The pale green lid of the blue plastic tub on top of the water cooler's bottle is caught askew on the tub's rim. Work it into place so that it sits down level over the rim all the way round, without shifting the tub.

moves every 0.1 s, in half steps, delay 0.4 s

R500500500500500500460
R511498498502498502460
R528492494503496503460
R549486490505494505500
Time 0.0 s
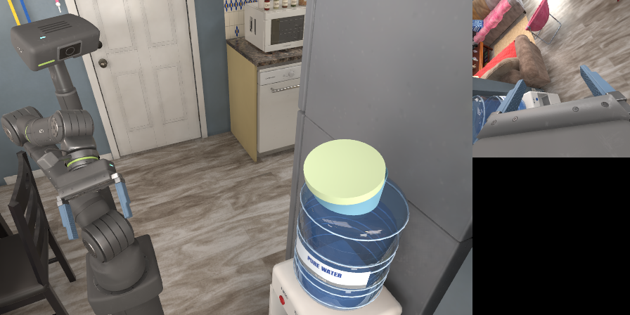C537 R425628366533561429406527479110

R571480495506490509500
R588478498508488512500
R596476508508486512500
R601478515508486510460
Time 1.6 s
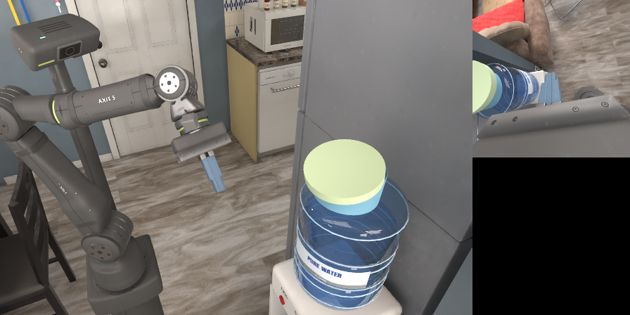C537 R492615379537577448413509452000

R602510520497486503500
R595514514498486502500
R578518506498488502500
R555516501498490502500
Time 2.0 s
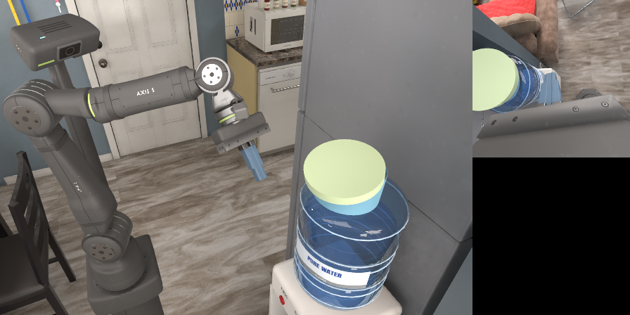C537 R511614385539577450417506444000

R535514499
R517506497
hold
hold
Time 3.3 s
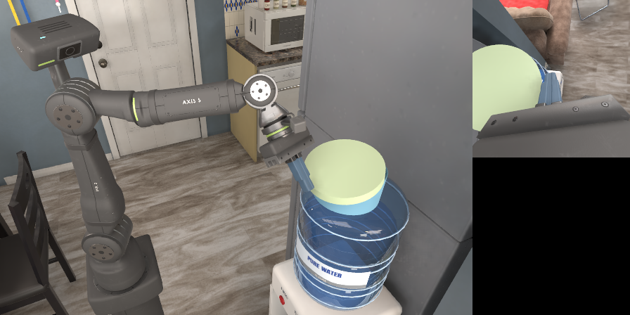C537 R535625384543577452424502435000

R516494514
R516494514
R516494514
R516492514
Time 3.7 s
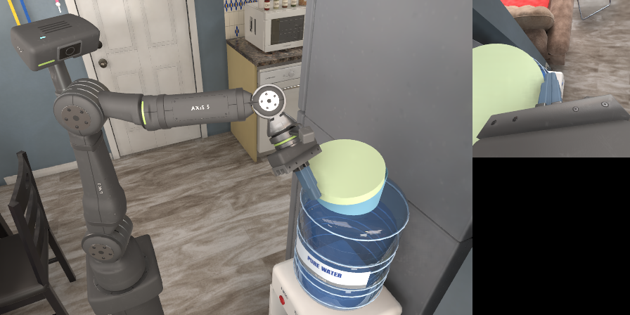C537 R538628384543577452424502435000

R516494514
R514494513
R509496508
hold
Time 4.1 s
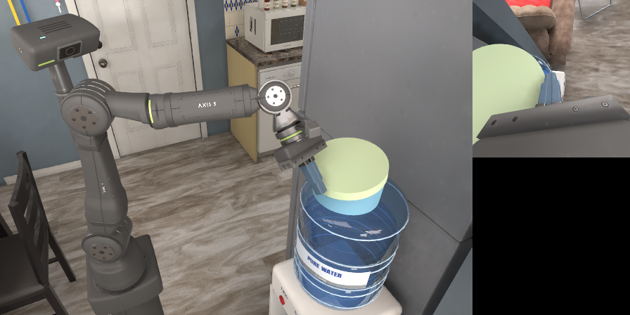C537 R542627388543577452424502435000

hold
hold
R485484503
R469466510500500500540
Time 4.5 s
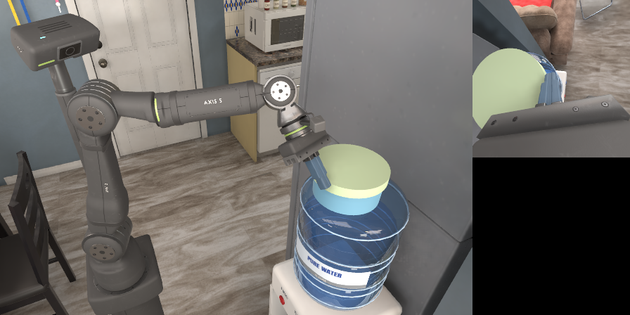C537 R544626390543577452424502435000

R454444523500500500540
R452430535500498500540
R452420541500500500540
R456418544500500500540
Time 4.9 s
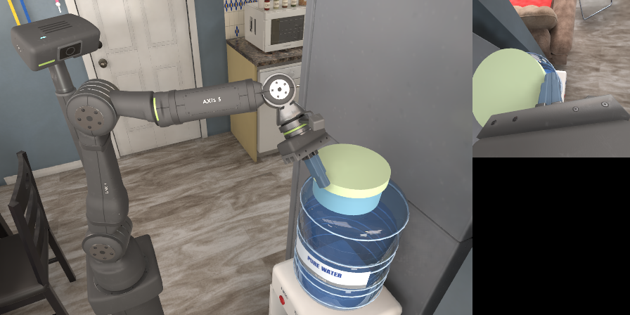C537 R542624390543577452424502435000

R461424541500500500540
R463428539500500500540
R475448530500500500540
R484466519500500500526
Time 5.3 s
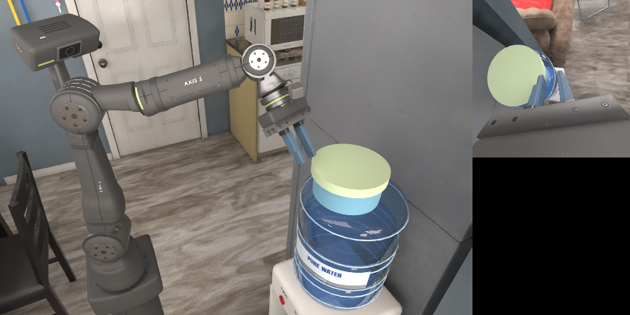C537 R532607398543577452424502435044

R492484507
hold
R500500500
hold
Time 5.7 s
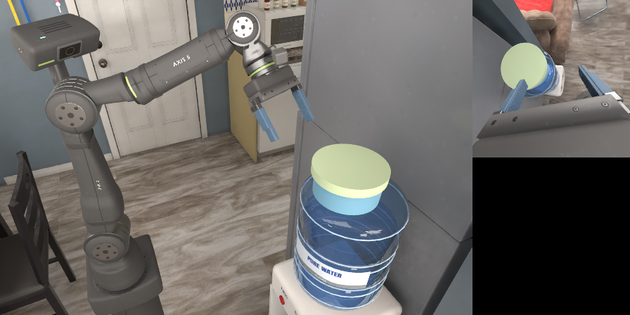C537 R526596405543576452425502434110

hold
hold
hold
hold
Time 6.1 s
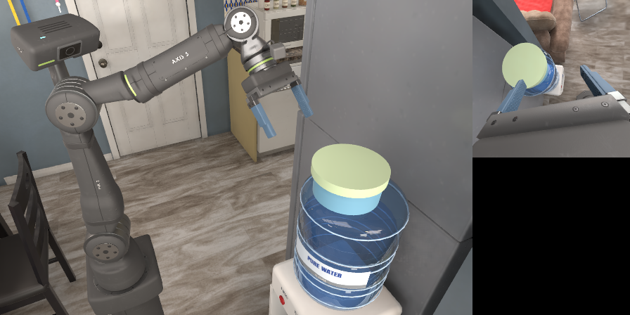C537 R525595405543576452424502434110

hold
hold
hold
hold
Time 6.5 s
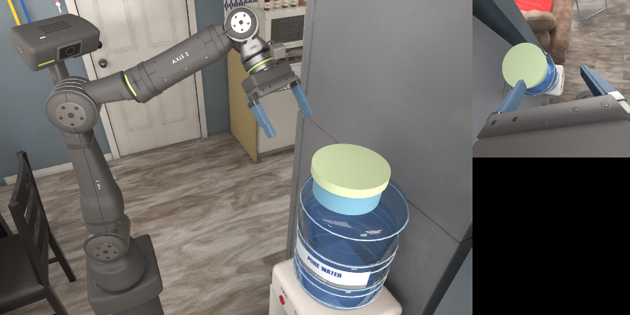C537 R525595405543576452424502434110

hold
hold
hold
hold
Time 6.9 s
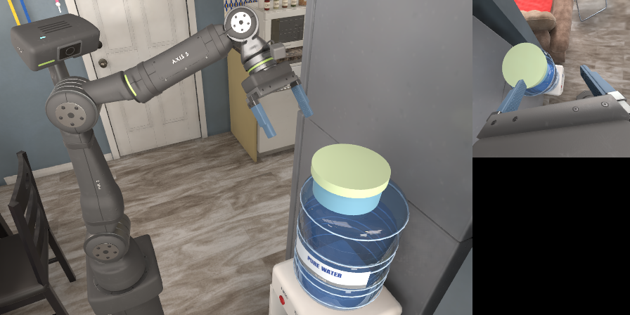C537 R525595405543576452424502434110

done
